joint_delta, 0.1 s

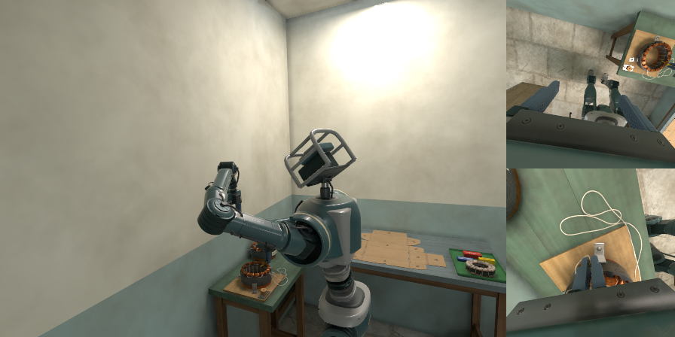R joints 48 52 -62 102 -115 88 -35, 438 -266 89, 0 0 -100, -98 18 0, 5. L joints 127 50 -89 110 -56 108 -114, 351 201 466, 0 0 -100, 0 -100 0, 110. Torso joints 468. Base. Camera -259 1061 791, 50 -86 -11, -87 -49 -5

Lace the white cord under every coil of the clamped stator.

R504480495492493505510515 B500500500
